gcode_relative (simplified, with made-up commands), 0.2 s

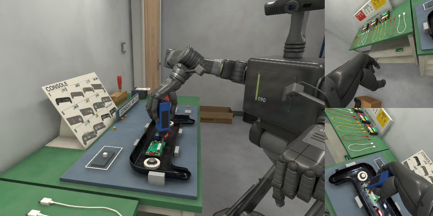R 494 -96 182, 0 2 -100, 100 -8 0, 36, tips 15 21 124, 21 71 126, 4 73 125, -14 73 120, -28 68 109. L 424 311 167, -1 0 -100, -100 0 1, 24, tips 15 -20 125, 15 -74 126, 6 -44 74, -10 -40 66, -21 -39 59. Base. Camera 755 470 428, -39 -86 -32, -91 41 1

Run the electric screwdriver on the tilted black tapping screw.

T1 G91 G1 X-0.8 Y0.3 Z3.8 A0.0 B0.0 C0.0 S20.9
T2 G91 G1 X0.0 Y0.0 Z0.0 A0.0 B0.0 C0.0 S24.5
